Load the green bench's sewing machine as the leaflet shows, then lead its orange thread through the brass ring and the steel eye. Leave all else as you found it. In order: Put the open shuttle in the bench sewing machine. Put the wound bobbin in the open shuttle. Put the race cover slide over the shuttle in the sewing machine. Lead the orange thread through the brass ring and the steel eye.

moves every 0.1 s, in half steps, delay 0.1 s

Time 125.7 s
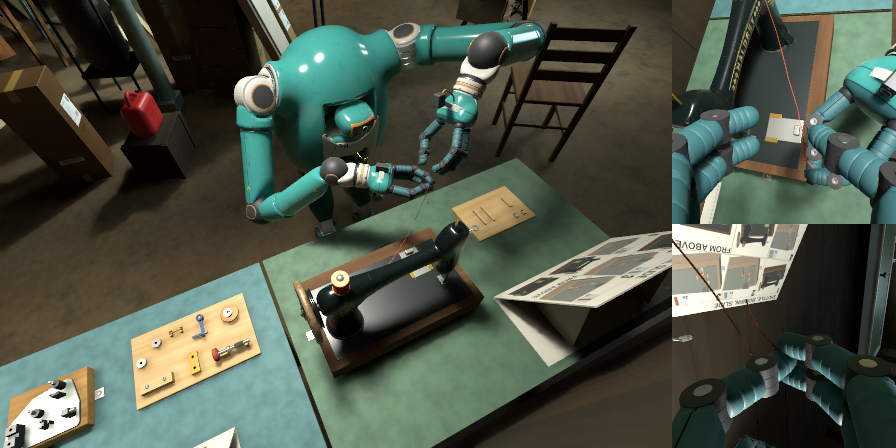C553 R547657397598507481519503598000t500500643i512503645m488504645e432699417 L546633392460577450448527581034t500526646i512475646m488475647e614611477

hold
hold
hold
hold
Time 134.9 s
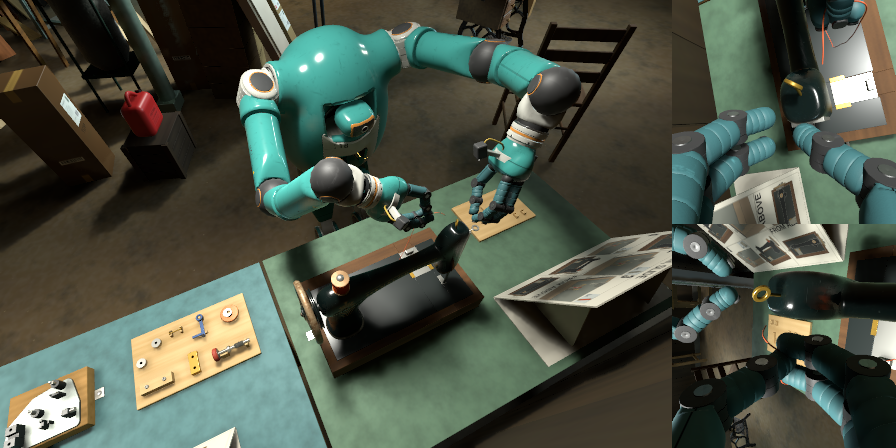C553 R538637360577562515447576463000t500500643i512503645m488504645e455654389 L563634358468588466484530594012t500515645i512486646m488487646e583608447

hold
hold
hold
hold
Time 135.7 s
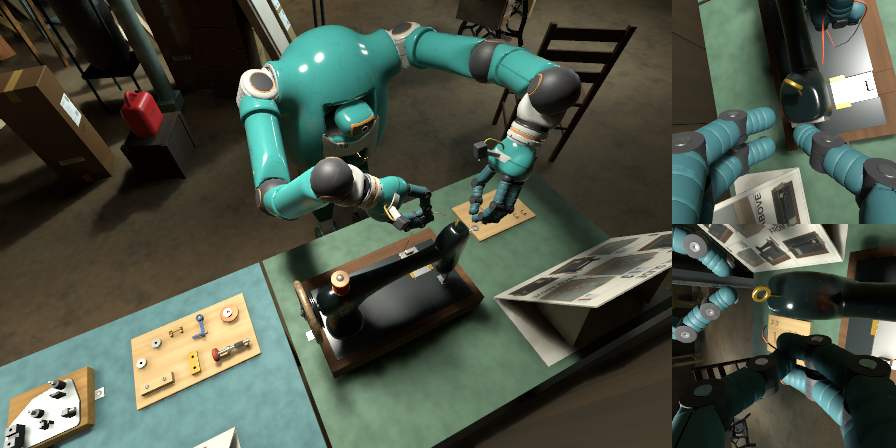C553 R538637360577562515447576463000t500500643i512503645m488504645e455654389 L563634358468588466484530594012t500515645i512486646m488487646e583608447

hold
hold
R502502497501502498500
R505502492503504492500
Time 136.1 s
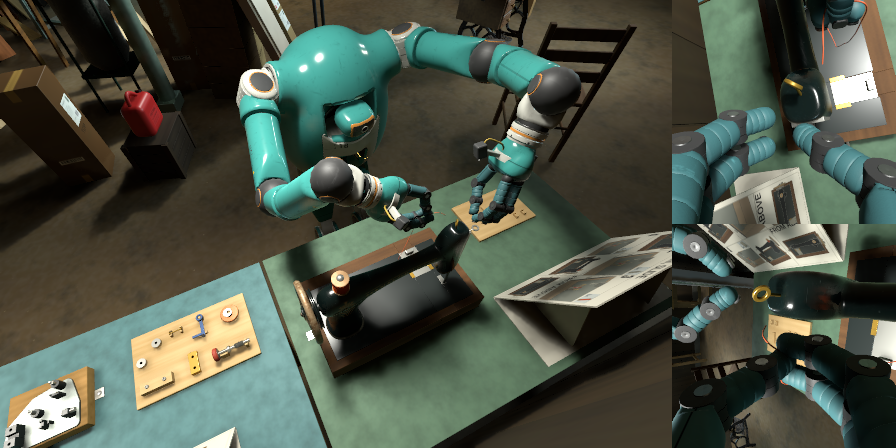C553 R538637360577561515447576463000t500500643i512503645m488504645e455654389 L563634358468588466484530594012t500515645i512486646m488487646e583608447

R510502488501506487500
R511502486503508485500
R509504487503508485500
R506502490502506489500
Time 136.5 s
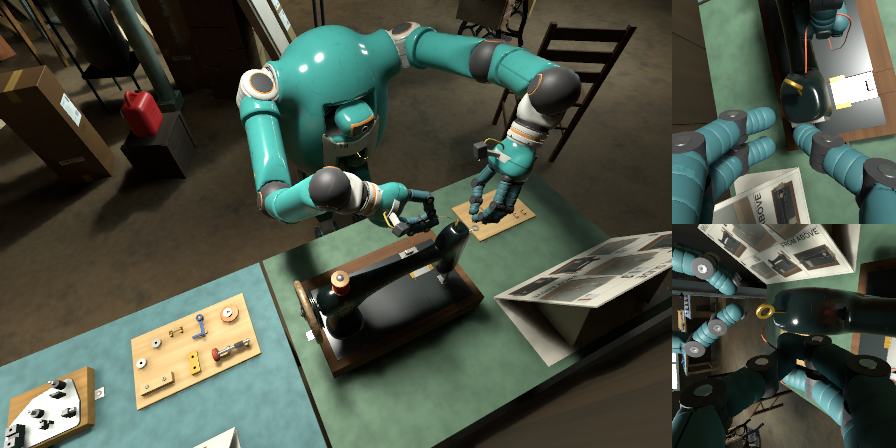C553 R540638358584554512452582467000t500500643i512503645m488504645e455657390 L563634358468588466484530594012t500515645i512486646m488487646e583608447

hold
R501500498
hold
hold
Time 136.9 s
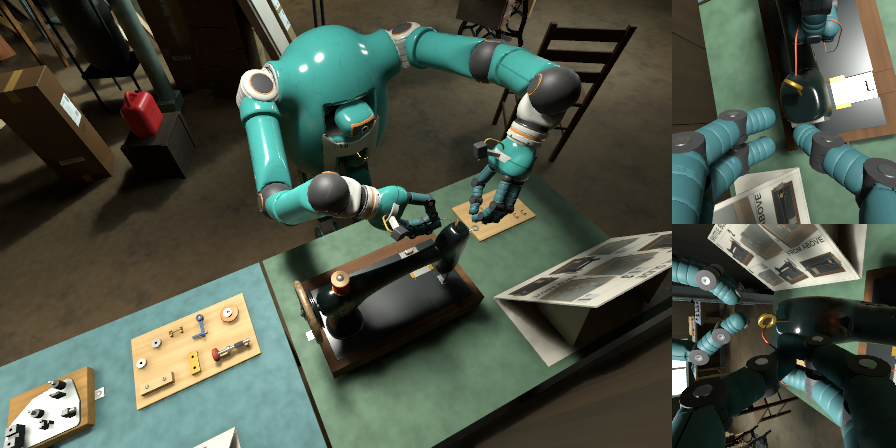C553 R540638356585551511455583468000t500500643i512503645m488504645e454659390 L563634358468588466484530594012t500515645i512486646m488487646e583608447

hold
hold
hold
R504502500
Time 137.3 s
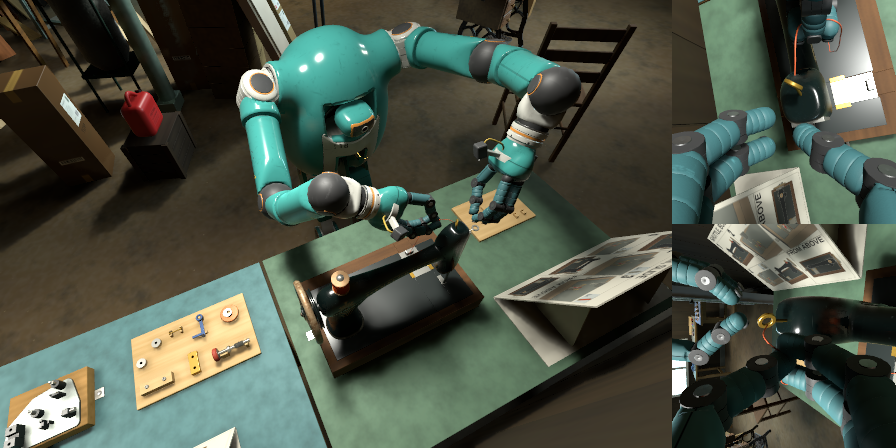C553 R540638356585551511455583468000t500500643i512503645m488504645e454659390 L563634358468588466484530594012t500515645i512486646m488487646e583608447

R509502501
R512504500
R512506500
R510508499
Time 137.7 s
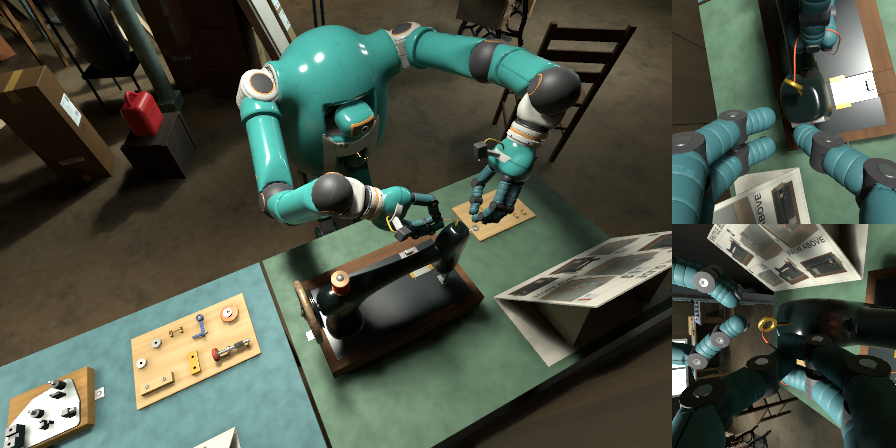C553 R542638357585551511454583468000t500500643i512503645m488504645e455659390 L563634358468588466484530594012t500515645i512486646m488487646e583608447

R510508499
R510508499
R512508500
R512506500
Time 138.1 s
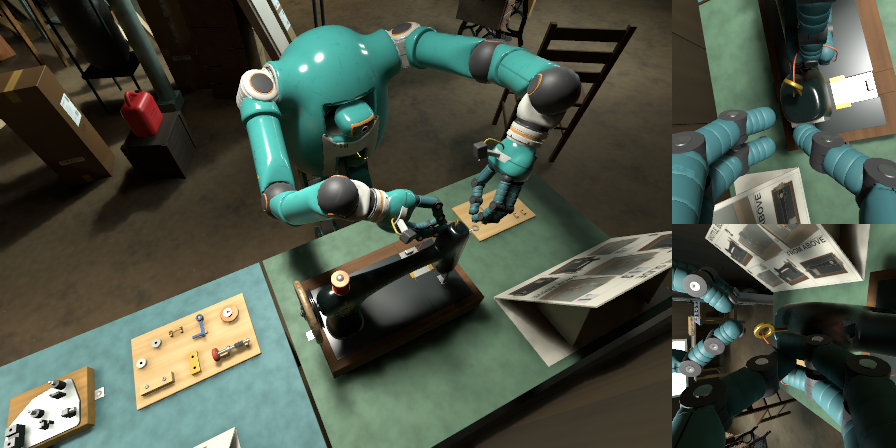C553 R545640356585551511455583468000t500500643i512503645m488504645e457660391 L563634358468588466484530594012t500515645i512486646m488487646e583608447

R512504500
R512502500
R509500501
hold
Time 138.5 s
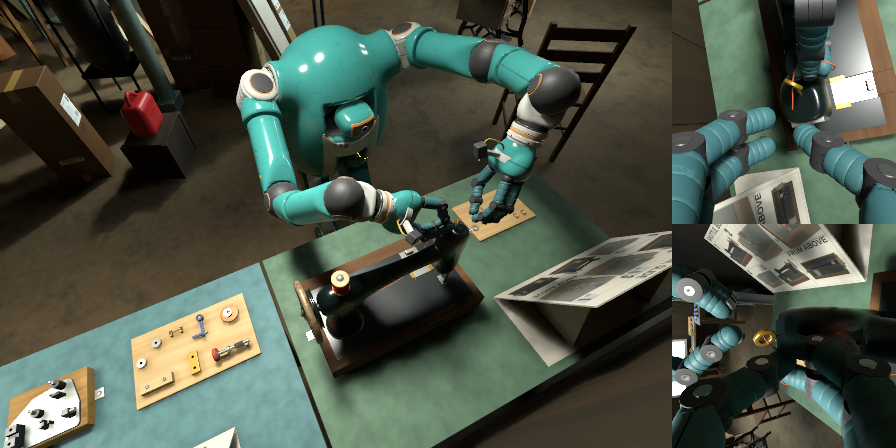C553 R547641357585551511455583468000t500500643i512503645m488504645e458660391 L563634358468588466484530594012t500515645i512486646m488487646e583608447

hold
R500500500
hold
hold
hold
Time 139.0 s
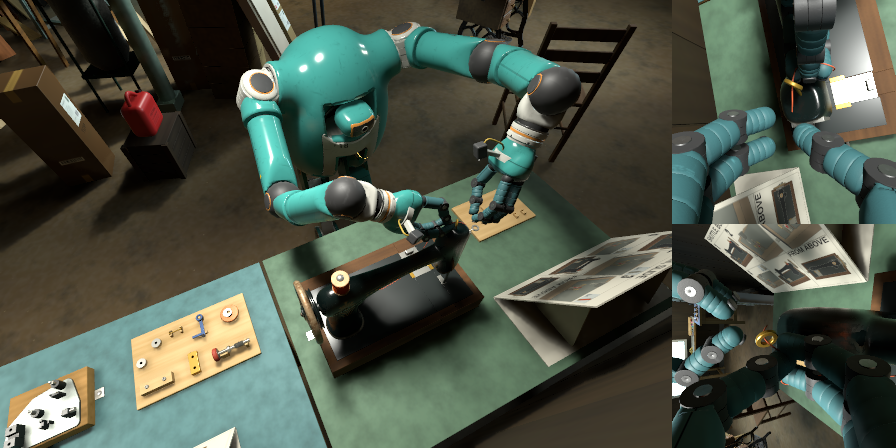C553 R547641357585551511455583468000t500500643i512503645m488504645e458659391 L563634358468588466484530594012t500515645i512486646m488487646e583608447

hold
hold
L496504500502492501500
L488510500501484503500
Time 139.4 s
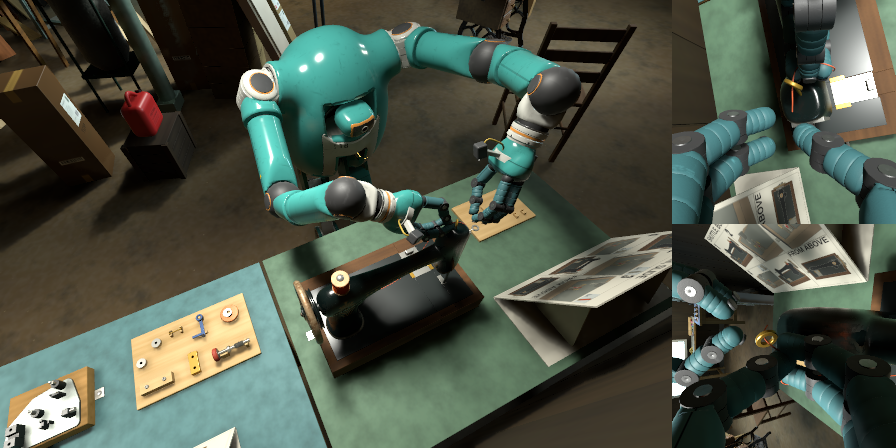C553 R547641357585551511455583468000t500500643i512503645m488504645e458660391 L563634358468588466483530594012t500515645i512486646m488487646e583608447

L483514501501478503500
L481518500502476504500
L484518499502484501500
L489516495500494500500
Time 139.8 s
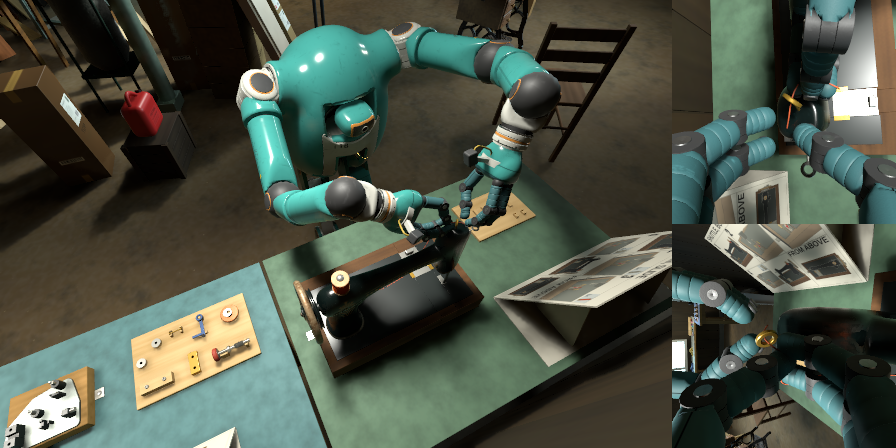C553 R547641357585551511455583468000t500500643i512503645m488504645e458660391 L559637357472588462468528590012t500515645i512486646m488487646e587610449

L492512495500498500500
L495510497
hold
hold
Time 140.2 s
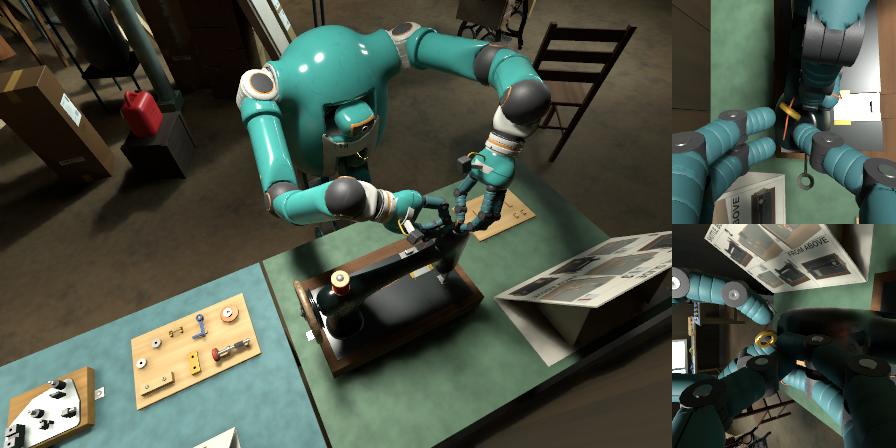C553 R547641357585551511455583468000t500500643i512503645m488504645e458660391 L558640356473588462466529590012t500515645i512486646m488487646e587611449

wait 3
Lt500495500i500505500m500504500
hold
Lt500495500i500505500m500504500
Lt500495500i500505500m500504500
Lt500495500i500505500m500504500
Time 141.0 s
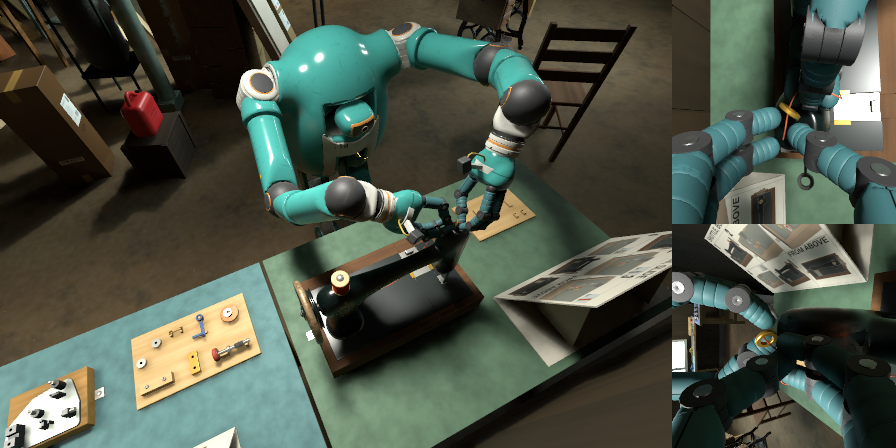C553 R547641357585551511455583468000t500500643i512503645m488504645e458660391 L558640357473588462466529590003t500511645i512490647m488490646e587611449

Lt500496500i500505500m500504500
Lt500499500i500501500m500501500
Lt500496498i500503498m500503499
Lt500492497i500506498m500505498
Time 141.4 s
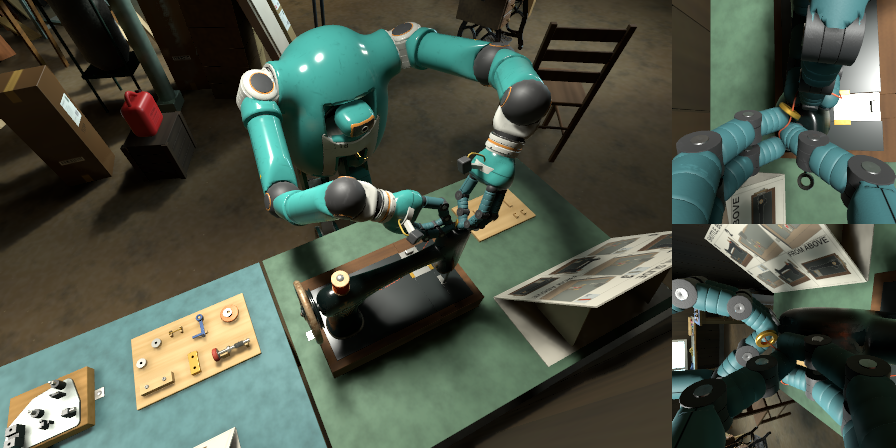C553 R547641357585551511455583468000t500500643i512503645m488504645e458660391 L558640357473588462466529590000t500506645i512495647m488494646e587611449

Lt500492496i500507497m500506497
hold
Lt500495498i500504499m500504499
Rt500502499i500498499m500498499 Lt500499500i500501500m500501500
Rt500495500i500503500m500503500
Rt500487502i500509501m500509501 Lm500502499
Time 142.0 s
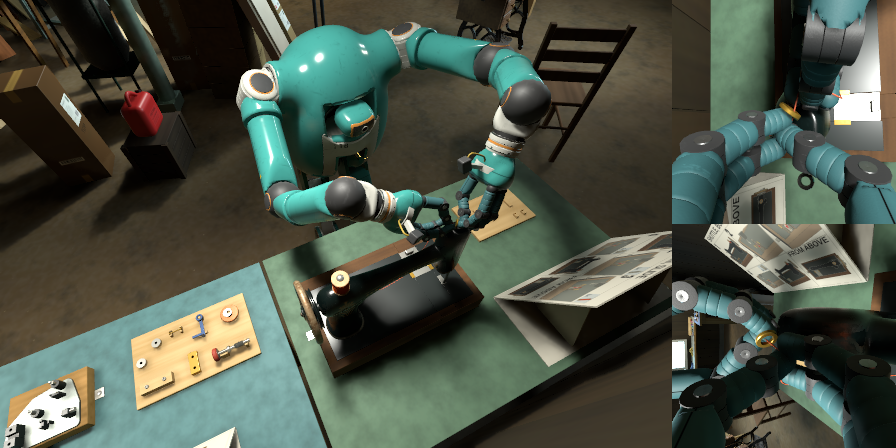C553 R547641357585551511455583468000t500500643i512503645m488504645e458660391 L558640356473588462466529590000t500503644i512497646m488495646e587611449

Rt500485502i500511501m500510501
hold
Ri500505501
hold
